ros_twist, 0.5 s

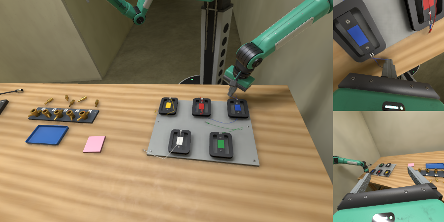R 575 -231 405, 40 90 -16, 90 -42 -15, 110. L 435 468 31, -1 -20 -98, -3 -98 20, 0. Camera 1005 723 586, -40 -55 -74, -71 70 -13

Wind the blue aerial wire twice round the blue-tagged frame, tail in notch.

right_twist: {linear: {x: 0.000, y: 0.000, z: 0.000}, angular: {x: 0.00, y: 0.00, z: 0.00}}
right_gripper: {position: 0.110}
left_twist: {linear: {x: 0.000, y: -0.001, z: -0.017}, angular: {x: 0.00, y: 0.00, z: 0.00}}
left_gripper: {position: 0.000}
